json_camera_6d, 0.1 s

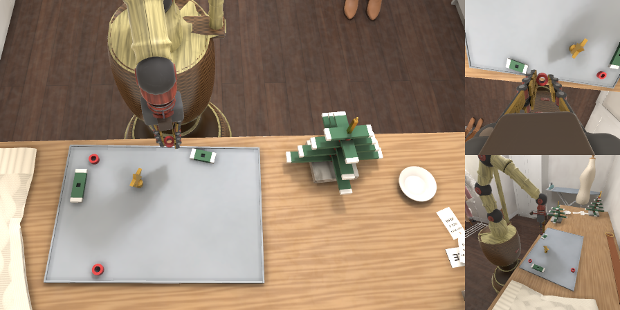R -170 -42 1064, -5 44 90, -98 16 -14, 25. Base. Camera 1080, 4 -43 -90
{"arm": {"position": [-0.170, -0.042, 1.064], "rotation": [0.207, 0.883, -0.421, -0.977, 0.163, -0.137], "gripper": 0.025}, "base": [0.000, 0.000, 0.000]}

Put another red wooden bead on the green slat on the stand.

{"arm": {"position": [-0.114, -0.050, 1.047], "rotation": [0.299, 0.864, -0.405, -0.953, 0.251, -0.169], "gripper": 0.000}, "base": [0.000, 0.000, 0.000]}
